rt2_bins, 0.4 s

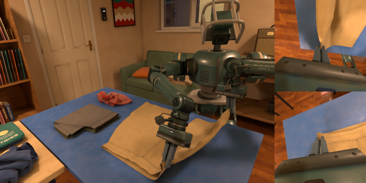R 722 -211 860, 53 -21 -82, -48 -87 -8, 5. L 384 39 908, 4 8 -100, -54 -83 -9, 3. Base. Camera 1179 -152 1311, -88 -28 -37, -28 96 -6

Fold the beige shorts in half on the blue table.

0 124 120 139 137 128 122 241 118 109 152 135 126 125 255 128 128 128
